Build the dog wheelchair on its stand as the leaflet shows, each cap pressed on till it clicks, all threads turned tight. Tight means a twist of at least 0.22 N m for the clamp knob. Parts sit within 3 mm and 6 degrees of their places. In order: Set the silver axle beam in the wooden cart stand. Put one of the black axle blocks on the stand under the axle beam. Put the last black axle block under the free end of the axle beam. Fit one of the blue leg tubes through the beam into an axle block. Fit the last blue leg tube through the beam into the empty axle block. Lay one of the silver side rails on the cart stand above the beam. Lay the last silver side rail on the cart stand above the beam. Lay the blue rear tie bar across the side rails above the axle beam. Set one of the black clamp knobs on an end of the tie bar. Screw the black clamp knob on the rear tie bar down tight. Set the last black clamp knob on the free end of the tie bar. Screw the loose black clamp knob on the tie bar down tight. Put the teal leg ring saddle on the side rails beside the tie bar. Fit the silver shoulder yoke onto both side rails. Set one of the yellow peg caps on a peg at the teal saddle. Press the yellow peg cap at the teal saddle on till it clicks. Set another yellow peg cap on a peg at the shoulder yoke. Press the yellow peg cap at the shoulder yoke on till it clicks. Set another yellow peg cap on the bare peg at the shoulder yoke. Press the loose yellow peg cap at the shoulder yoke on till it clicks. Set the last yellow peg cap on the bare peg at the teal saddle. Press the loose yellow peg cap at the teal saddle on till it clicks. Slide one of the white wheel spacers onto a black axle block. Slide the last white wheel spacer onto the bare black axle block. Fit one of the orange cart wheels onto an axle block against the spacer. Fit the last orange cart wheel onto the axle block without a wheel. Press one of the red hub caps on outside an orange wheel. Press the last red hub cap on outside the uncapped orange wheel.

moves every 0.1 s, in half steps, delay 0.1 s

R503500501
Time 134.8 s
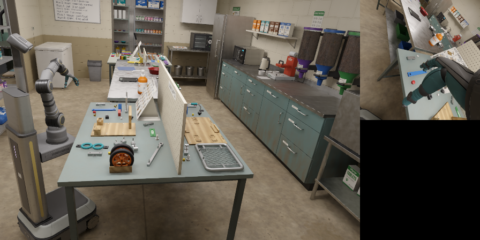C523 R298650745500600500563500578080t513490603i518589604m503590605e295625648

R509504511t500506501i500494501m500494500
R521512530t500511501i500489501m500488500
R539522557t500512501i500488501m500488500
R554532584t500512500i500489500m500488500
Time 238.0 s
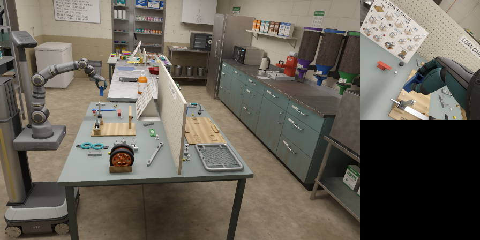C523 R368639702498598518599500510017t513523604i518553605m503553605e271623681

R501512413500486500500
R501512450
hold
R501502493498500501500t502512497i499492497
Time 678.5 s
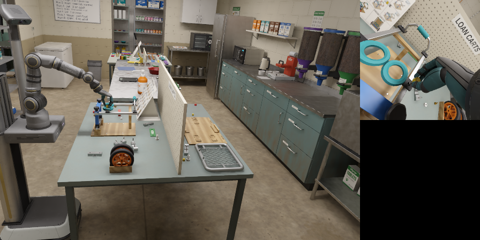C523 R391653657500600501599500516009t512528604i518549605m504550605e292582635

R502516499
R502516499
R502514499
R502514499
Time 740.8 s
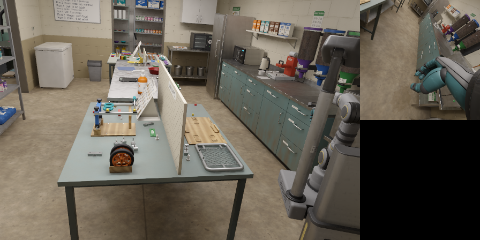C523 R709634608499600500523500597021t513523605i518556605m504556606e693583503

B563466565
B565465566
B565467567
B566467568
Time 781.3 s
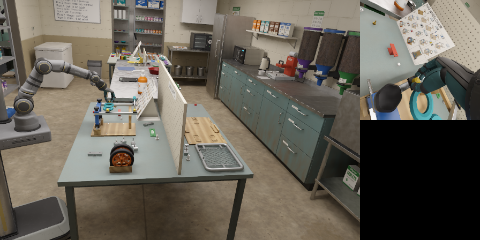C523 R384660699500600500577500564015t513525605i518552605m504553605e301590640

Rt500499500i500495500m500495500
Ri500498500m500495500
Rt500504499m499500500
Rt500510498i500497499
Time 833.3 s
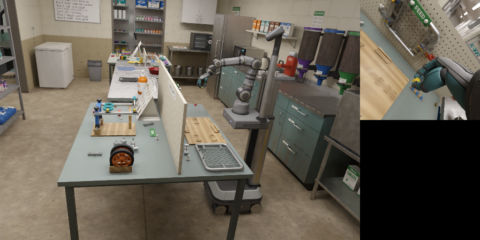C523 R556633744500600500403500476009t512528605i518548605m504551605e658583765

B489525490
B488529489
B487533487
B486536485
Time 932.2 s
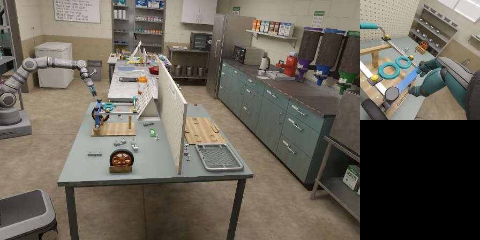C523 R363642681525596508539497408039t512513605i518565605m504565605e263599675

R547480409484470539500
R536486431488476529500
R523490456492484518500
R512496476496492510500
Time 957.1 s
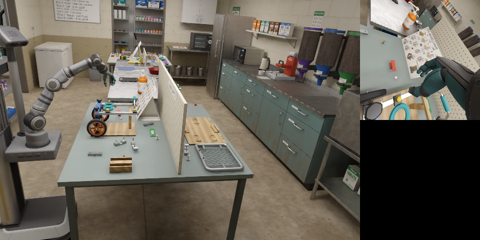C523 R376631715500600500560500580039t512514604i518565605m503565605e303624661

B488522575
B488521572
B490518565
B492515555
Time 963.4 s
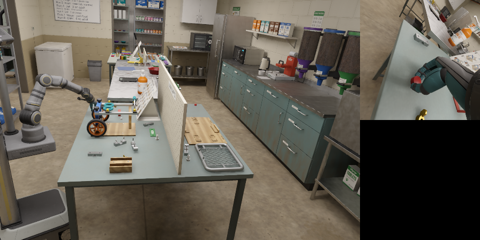C523 R337704756500600500535500594018t513523604i517553605m503554605e279624682

R501476497
R501450497
R501422497
R503406497
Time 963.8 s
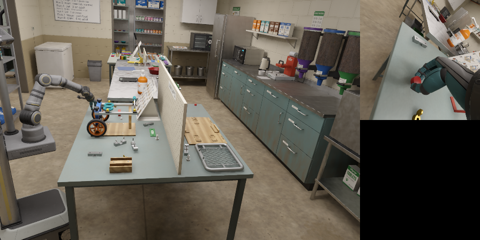C523 R337698755500600500535500594018t513523604i517553605m503554605e278623680

R509396490493502499500
R517400478482504494500e480494493
R523424467462510486500
R529454460445514477500
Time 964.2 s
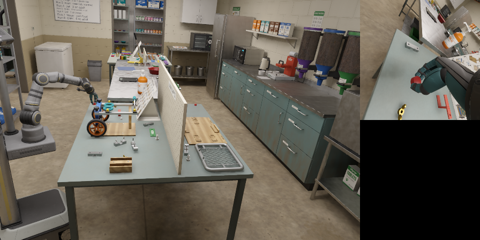C523 R339684753502600495536504593018t513523604i517553605m503554605e276621677

R533478454432518472500t500509498i500494498
R539492449427518470500t500510498m500497499
R542500444424518469500t500511497i500493497m500496498
R543504441424518469500i500493498
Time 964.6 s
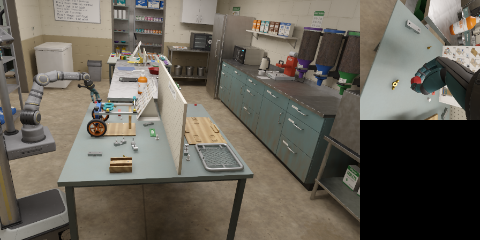C523 R345680743516587454548534581017t512523604i518553605m503554605e272628688

R543506441424518469500t501512497i500492498m501495499
R543508441423518471500
R545508440423518471500
R544510439425518471500e513584562
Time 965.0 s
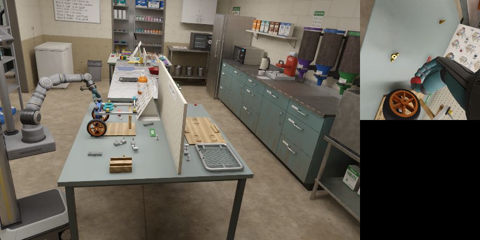C523 R353680733522556420563554555017t512523604i518552605m504554605e274638699

R543514441425516471500
R539518443427516470500
R537532448435514475500
R533546454448512478500t502511497i499494498m500496498
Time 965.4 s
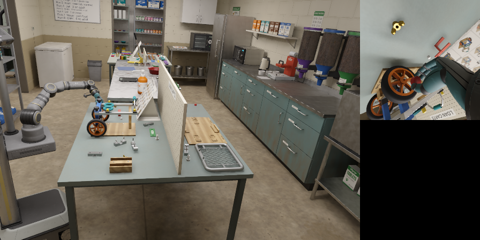C523 R359681723519516403577559525017t512523604i518552605m504554605e276652707

R523556467466508486500t502509498i499495498
R514556481
R505540491i499495499m500497499
R502522495
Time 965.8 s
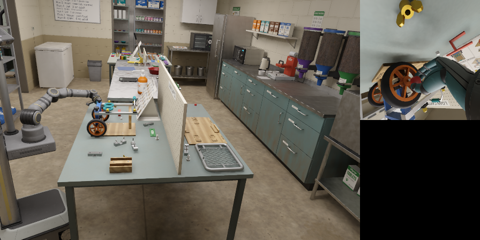C523 R362689719516500401581557513017t513523604i518552605m504553605e277661710

hold
hold
hold
hold
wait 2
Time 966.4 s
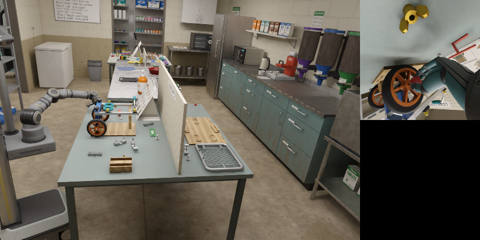C523 R362691719516500401581557514018t513523604i517553606m504553605e277661710

hold
R503498497
R504498494
R506498489500502500500
R507498486
R506498484498504501500
R506498482t500509498
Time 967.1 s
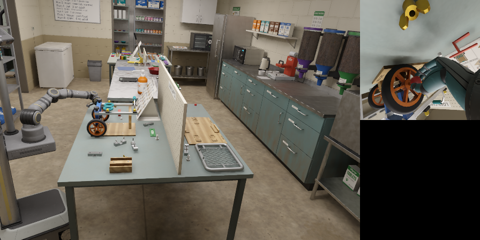C523 R363690717516500401581557513018t513523604i517553606m504553605e277660710

R504500483
R504500483
R504500483
R504500483
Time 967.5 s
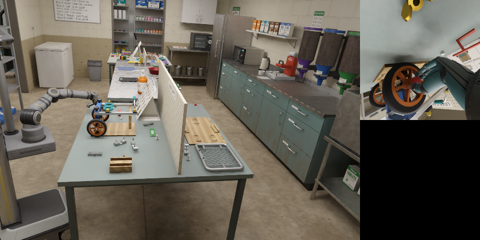C523 R363690715515499401581557512018t513523604i517553606m504553605e277660709

R504498483
R504498483
R503498486
hold
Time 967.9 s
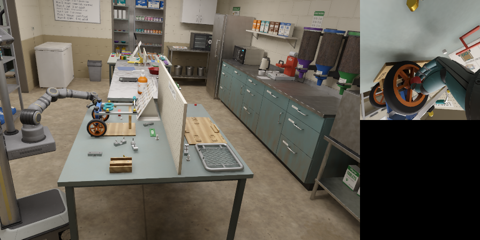C523 R364690712515499401581557512018t513523604i517553606m504553605e276658709

hold
hold
Rt500511497i500493497
Rt500513497i500492497m500496498
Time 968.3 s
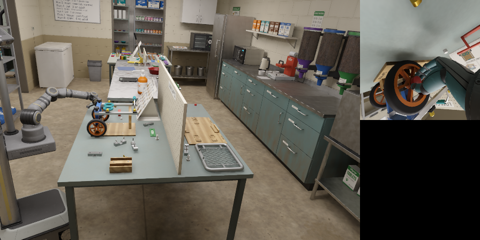C523 R364690712515499401581557512018t513523604i517553606m504553605e275658709

hold
Rt500512497
Rm500496499
Rt500510497i499494498m500497499
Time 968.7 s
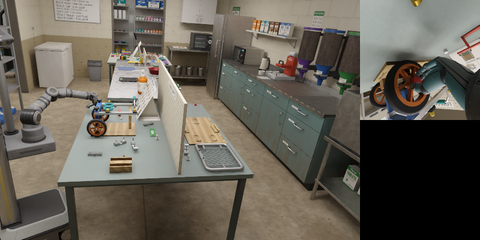C523 R364690712515499401581557512017t513523604i518553605m503553605e275658709

Rt500504499i500498499m500499499
Rt500499500i500501500m500501500
Rt500499500i500501500m500501500
Rt500498500i500502500m500502500
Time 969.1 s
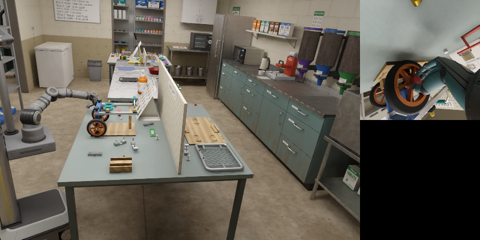C523 R364690712515499401581557512020t513522604i518554605m503554605e275658709

Rt500498500i500502500m500502500
Rt500495500i500506500m500505500
Rt500496500m500505500
Rt500498500
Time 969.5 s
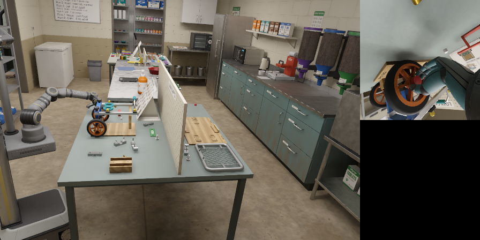C523 R364690711515499401581557512025t513519604i518557605m503557605e275658709

hold
R501500502
R497498519
R495492539
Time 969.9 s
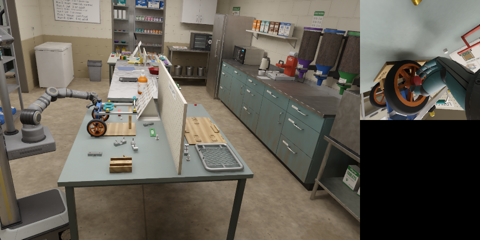C523 R364690712515499401581557512031t512517604i518561605m503561605e276658709

R493464542
R496430532
R498394516
R500370504
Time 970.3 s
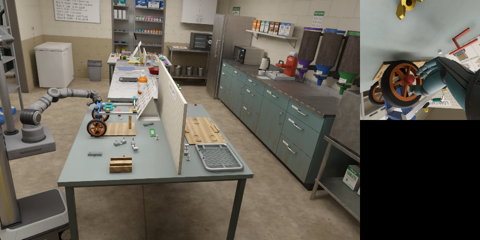C523 R363684718515499401581557512031t512517604i518561605m503561605e279658708

R498360494502500499500
R494358490504500500500
R492382486524504501500
R492410486548506502500
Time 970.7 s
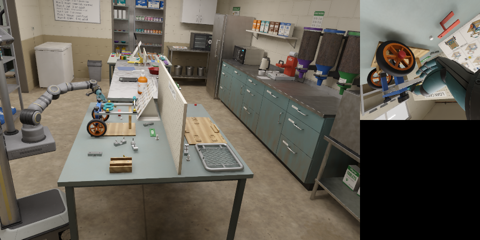C523 R362661718515502401581557513031t512517604i518561605m503561605e282650704

R491436484567510500500
R491446484576510501500
R490450482579510502500e486430450
R489452479579510502500e478428442
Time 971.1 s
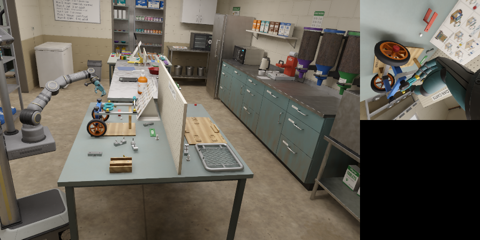C523 R360651716510537408582550529031t512517604i518561605m503561605e282639697

R488452477579510502500e471426434
R487454475579510502500e466426423
R487454475581510501500e463428416
R487456475581510501500
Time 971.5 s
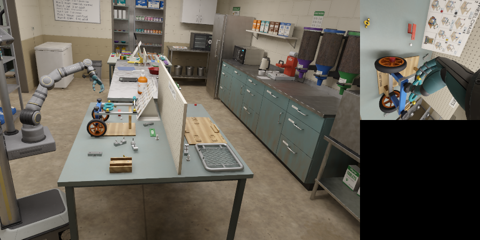C523 R358645713505574432583535544031t512517604i518561605m503561605e277626685

R487456473581510501500
R487458473579510502500
R488462472572508502500
R490470476564508502500
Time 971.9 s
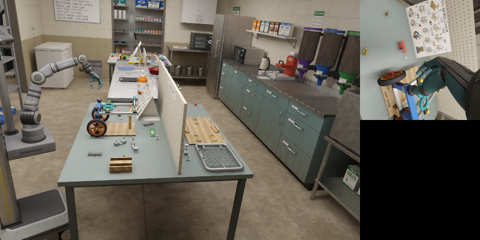C523 R355638710502596472586513550031t512517604i518561605m503561605e272617666

R495480483548506502500
R498490490533504501500
R500494496518502501500
hold
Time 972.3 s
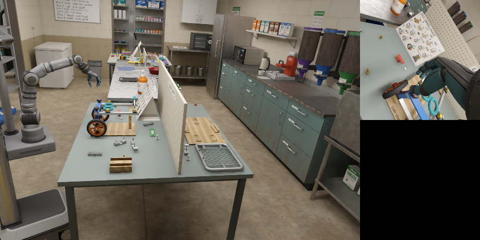C523 R354635708500600498587500549031t512517604i518561605m503561605e274614648

hold
hold
hold
B499500501
B497498503
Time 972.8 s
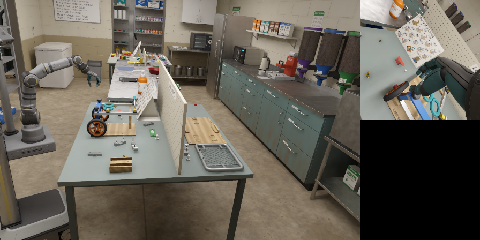C523 R354634709500600500587500549031t512517604i518561605m503561605e275614647

B494496506
B491494510
B487492514
B483490517
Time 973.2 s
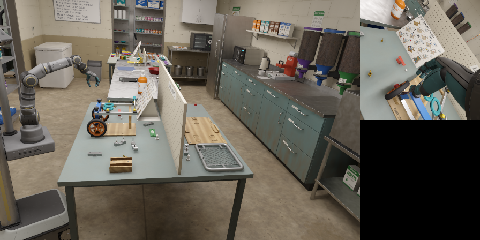C523 R352634708500600500587500550031t512517604i518561605m503561605e273614645

B480487521
B477485524
B474483528
B471481531
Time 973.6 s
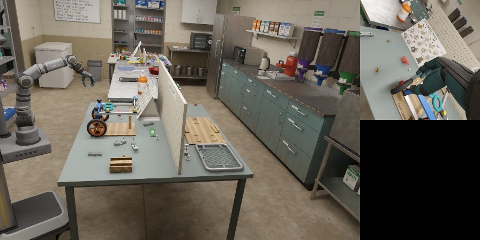C523 R344634705500600500584500555031t512517604i518561605m503561605e269614638

B468479534
B465477537
B462474541
B459472544
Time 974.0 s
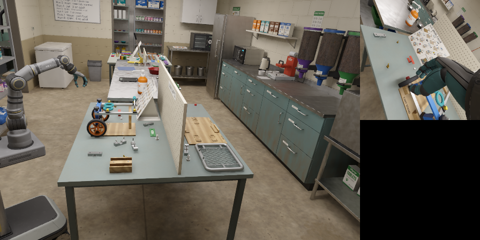C523 R329634698500600500577500564031t512517604i518561605m503561605e262614620

B457471546
B454470548
B452467551
B450465554
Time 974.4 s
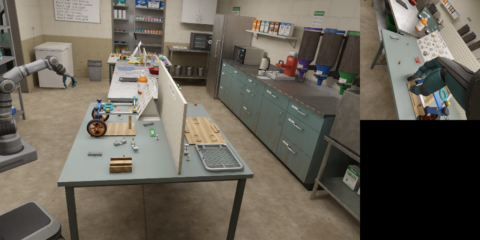C523 R313634687500600500567500574031t512517604i518561605m503561605e257614600

B448464557
B446463559
B444462560
B442460562
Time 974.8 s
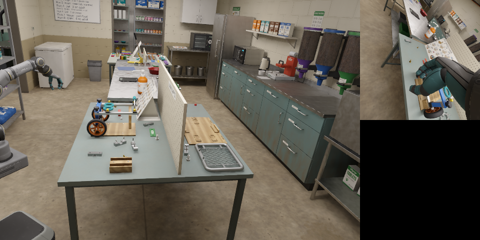C523 R295634671500600500554500584031t512517604i518561605m503561605e254614576

B441459564
B440458565
B439457566
B438456568
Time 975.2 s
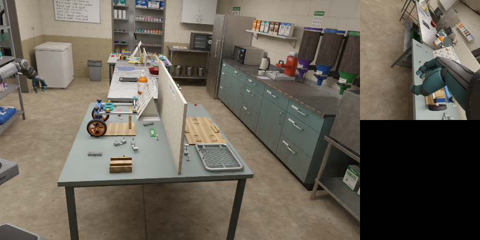C523 R279634649500600500538500593031t512517604i518561605m503561605e257614548

B437455569
B436455569
B435455569
B435455570
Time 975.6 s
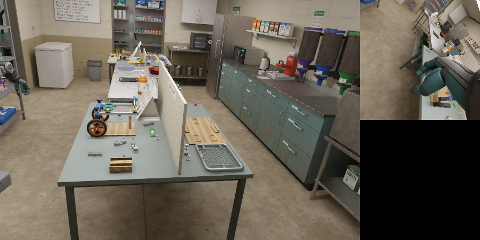C523 R268634627500600500521500598031t512517604i518561605m503561605e262614527

B435454571
B436454571
B436454570
B436455569
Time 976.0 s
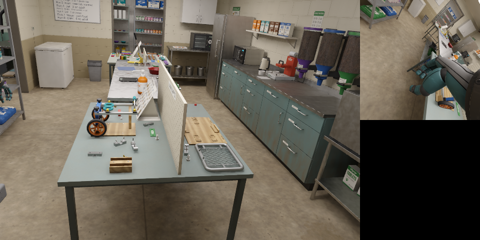C523 R259634595500600500498500600031t512517604i518561605m503561605e278614493

B436455569
B437456568
B438456567
B439457566
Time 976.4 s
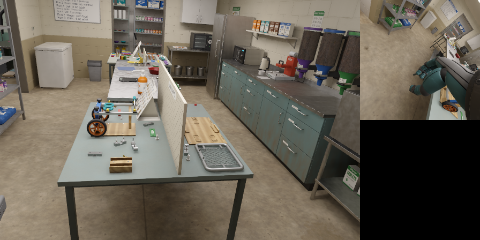C523 R258634566500600500478500598031t512517604i518561605m503561605e297614470

B440458565
B442459564
B443460562
B445462560
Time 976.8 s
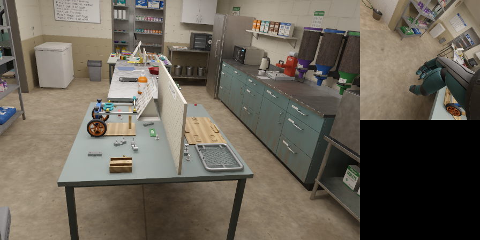C523 R261634542500600500462500593031t512517604i518561605m503561605e312614457

B446464557
B448465555
B451466553
B453467551
